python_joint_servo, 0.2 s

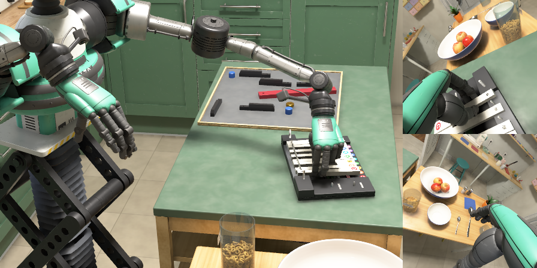R joints 55 94 -23 127 -92 80 -145, 403 -332 339, 1 0 -100, 100 1 1, 96, tips 15 -12 123, 21 106 124, 4 106 125, -13 107 122, -28 104 102. L joints 80 27 -92 34 128 -58 -67, 647 205 42, -4 -6 -100, -51 86 -3, 8, tips 16 -34 124, 24 -57 126, 6 -58 125, -10 -43 56, -22 -42 51. Torso joints 301. Base. Camera 1086 -1215 915, -42 78 -46, 89 45 -4
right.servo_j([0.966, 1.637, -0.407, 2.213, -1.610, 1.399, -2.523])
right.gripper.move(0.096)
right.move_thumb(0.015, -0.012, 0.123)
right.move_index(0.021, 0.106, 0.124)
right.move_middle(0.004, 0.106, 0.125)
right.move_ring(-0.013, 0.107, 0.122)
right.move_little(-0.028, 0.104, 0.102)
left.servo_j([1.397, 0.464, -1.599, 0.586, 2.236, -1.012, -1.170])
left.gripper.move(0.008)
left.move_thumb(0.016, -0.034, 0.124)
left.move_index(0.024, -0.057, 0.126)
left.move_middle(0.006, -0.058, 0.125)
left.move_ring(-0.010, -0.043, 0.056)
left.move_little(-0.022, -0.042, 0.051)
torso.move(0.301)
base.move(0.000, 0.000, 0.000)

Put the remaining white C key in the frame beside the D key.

right.servo_j([0.966, 1.636, -0.407, 2.214, -1.611, 1.400, -2.522])
left.servo_j([1.398, 0.465, -1.599, 0.588, 2.236, -1.012, -1.168])
left.gripper.move(0.000)
left.move_thumb(0.018, -0.043, 0.122)
left.move_index(0.023, -0.051, 0.124)
left.move_middle(0.006, -0.055, 0.124)
left.move_little(-0.021, -0.042, 0.051)
